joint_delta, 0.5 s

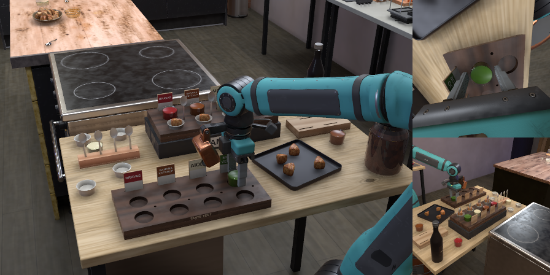R joints -24 -26 133 0 74 -60, 347 130 860, -1 0 -100, -99 10 1, 59. Camera -599 651 1587, 79 -36 -50, -42 -91 0

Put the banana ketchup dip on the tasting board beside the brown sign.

R562477450500574453500
